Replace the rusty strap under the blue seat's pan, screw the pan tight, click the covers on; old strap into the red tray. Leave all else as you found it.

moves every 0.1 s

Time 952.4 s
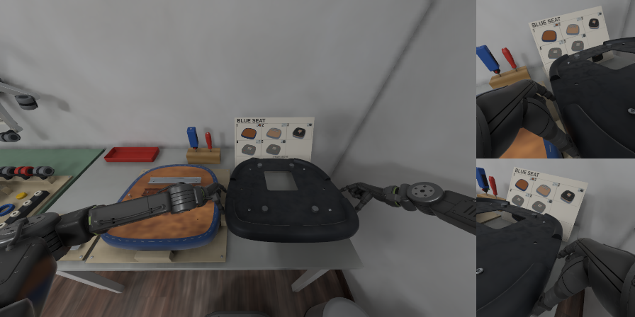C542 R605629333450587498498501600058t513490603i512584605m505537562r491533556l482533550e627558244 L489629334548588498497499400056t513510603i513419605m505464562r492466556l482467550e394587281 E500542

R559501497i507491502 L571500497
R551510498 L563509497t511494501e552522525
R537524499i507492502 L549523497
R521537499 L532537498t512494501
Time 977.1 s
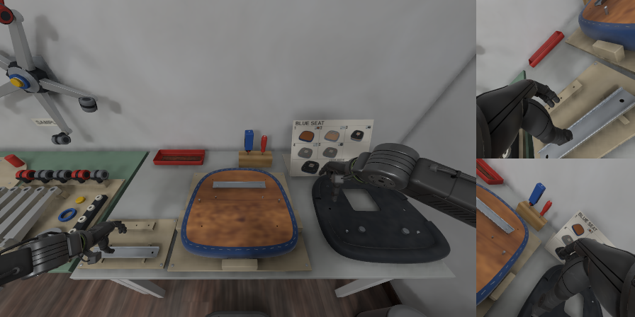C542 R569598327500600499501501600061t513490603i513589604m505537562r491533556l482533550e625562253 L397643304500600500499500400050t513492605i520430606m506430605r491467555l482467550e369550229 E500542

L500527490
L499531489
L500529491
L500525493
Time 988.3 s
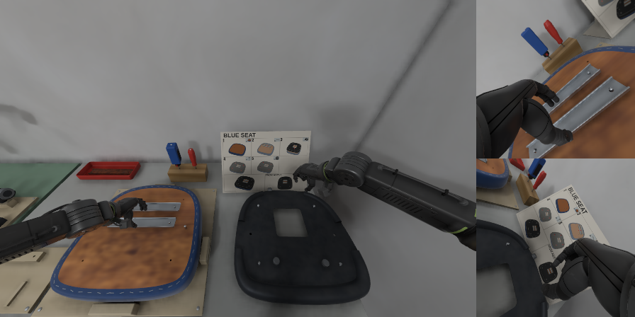C542 R557616342505599510442495581021t513515604i513562605m505536562r491534556l482533550e620572264 L412632321502600500499500400052t513493605i520429606m505428605r491466552l482467547e370559241 E500542

R485522517504478497500t499500500i500501500 L532464500500501486500t500499500r500500502l501501502
R486522517503478498500t500499500 L544469501499502480500l501501502
R486522517503478498500 L550473501499502477500
R486522517503478497500r499500500 L552476501499502476500r500500502l500500501
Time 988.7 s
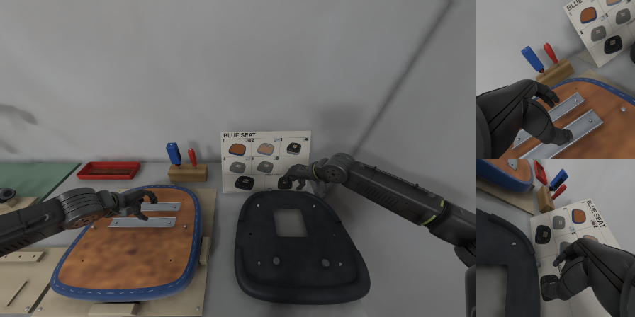C542 R552624348505599514423495563022t513516604i513563605m505537562r492534555l483533550e615577270 L427621321524597499497500400050t513492605i520429606m505430605r491466554l482468549e370558241 E500542

R485521517504478497500 L552477501500502476500
R485521517504478497500 L547479501500502478500
R485521516504478497500 L540482500500501481500l500499501
R486521517504478497500 L526489499500501487500
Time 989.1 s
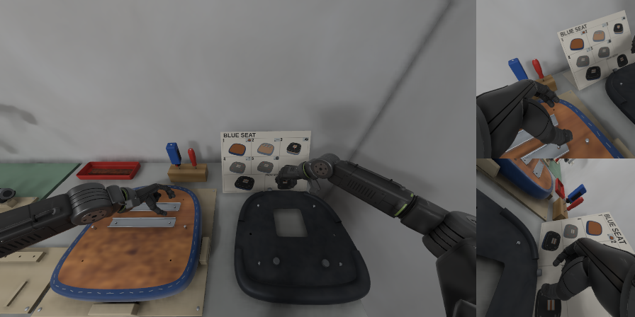C542 R547632355505598519409496541022t513515604i513563605m505537562r491534555l482533550e609581277 L443614321547588498495500400050t513492605i520429606m505430605r491466555l482467550e370561245 E500542

R486521517504478497500e475510523
R486521517503478497500 L504498499
R486521516503478497500
R486521516503479497500
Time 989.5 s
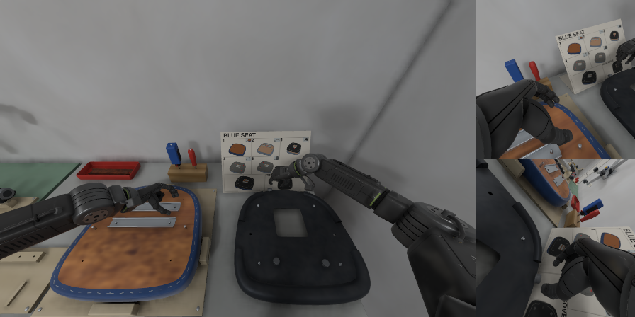C542 R542640361502597523401499515022t513515604i513563605m505537562r491534555l482533550e600585284 L445613321550587497495500400050t513492605i520429606m505430605r491466556l482467550e370562245 E500542

R487519514503481498500
R491512509503487498500
R496505503502493499500
R499501500
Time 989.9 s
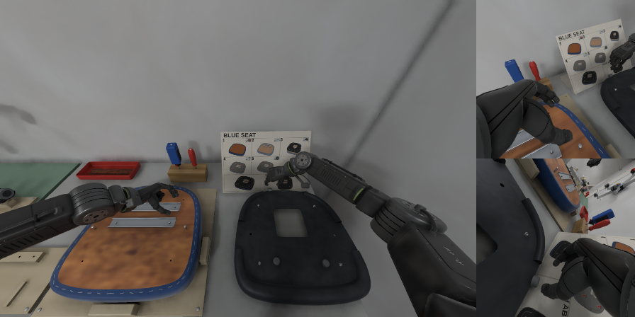C542 R539644364500597526400500501022t513515604i513563605m505537562r491534555l482533550e592587289 L445613321550587497495500400050t513492605i520429606m505430605r491466556l482467550e371562245 E500542

hold
hold
hold
R500508502499497500500
R501516505497495500500
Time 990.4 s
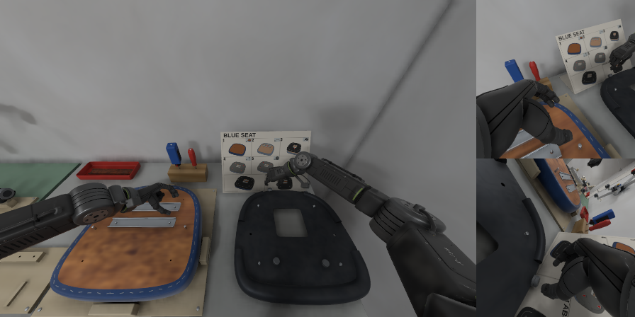C542 R539645365500597526400500500022t513515604i513563605m505537562r491534555l482533550e591588290 L445613321550587497495500400050t513492605i520429606m505430605r491466556l482467550e370562245 E500542

R500523508496493500500
R500525508496493500500
R500523506498494500500
R500519504499496500500
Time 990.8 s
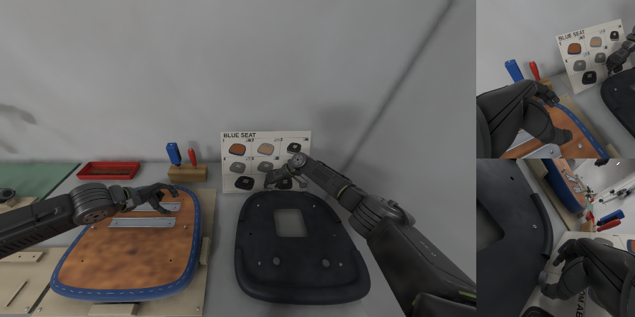C542 R539653367498598521400499491022t513515604i513563605m505537562r491534555l482533550e581590294 L445613321550587497495500400050t513492605i520429606m505430605r491466556l482467550e371562245 E500542

R500515502
R500512501
R500508500
hold
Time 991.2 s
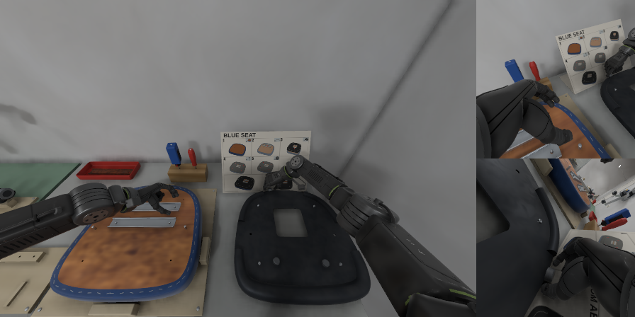C542 R539658368497598521401499490022t513515604i513563605m505537562r491534555l482533550e576592296 L445613321550587497495500400050t513492605i520429606m505430605r491466556l482467550e370562245 E500542

hold
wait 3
R501498499
hold
hold
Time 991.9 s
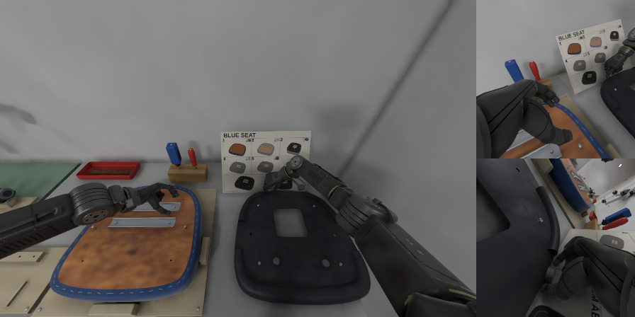C542 R539658368498598521401500490022t513515604i513563605m505537562r491534555l482533550e576592296 L445613321550587497495500400050t513492605i520429606m505430605r491466556l482467550e370562245 E500542

R501499499
hold
R501499499
hold
Rt500503500i500498500
Rt500505500i500496500
Rt500505500
Rt500505500i500496500
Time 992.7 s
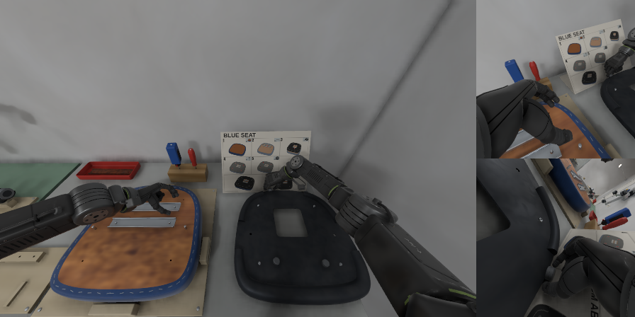C542 R539658369498598521401500490017t513519604i513560605m505537562r491534555l482533550e576591296 L445613321550587497495500400050t513492605i520429606m505430605r491466556l482467550e370562245 E500542

Rt500504500i500496500
Rt500504500
Rt500504500i500496500
Rt500504500i500496500
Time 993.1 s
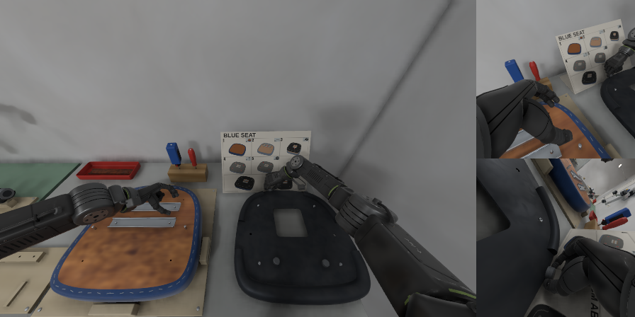C542 R539658369498598521401500490011t513523605i513557605m505537562r491534555l482533550e576591296 L445613321550587497495500400050t513492605i520429606m505430605r491466556l482467550e370562245 E500542

Rt500502500
Rt500503499i500497499
Rt500508498i501493498m500500498r500500498l500500498
Rt501512496i502490496m500500497
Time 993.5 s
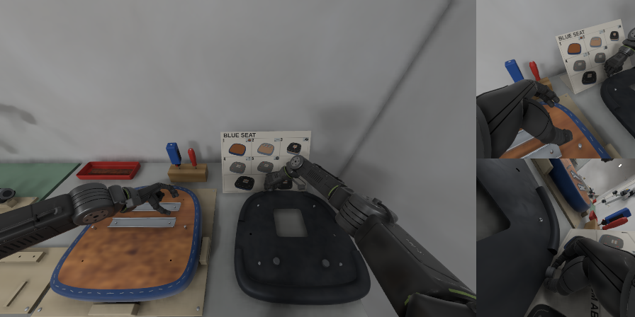C542 R539658369498598521401500490009t513525604i513555605m505537561r491534554l482533549e576591296 L445613321550587497495500400050t513492605i520429606m505430605r491466556l482467550e371562245 E500542

R500498498r500500497
R500491496t501512497i501489497m500500497l501500498
R501483491t501511497m500500497r500500498
R500478483502501500500r500500498l501501498e535495487
